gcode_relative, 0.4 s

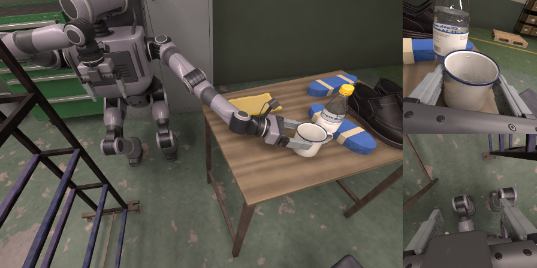R 399 60 872, 0 0 -100, 0 -100 0, 94. L 634 687 784, 26 95 -20, 97 -26 1, 78. Camera 1018 329 1238, -70 6 -71, 13 99 -5

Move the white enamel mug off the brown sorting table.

T1 G91 G1 X0.0 Y-0.1 Z0.0
T2 G91 G1 X-12.6 Y4.3 Z-0.3 A-0.1 B0.0 C3.6 S68.9
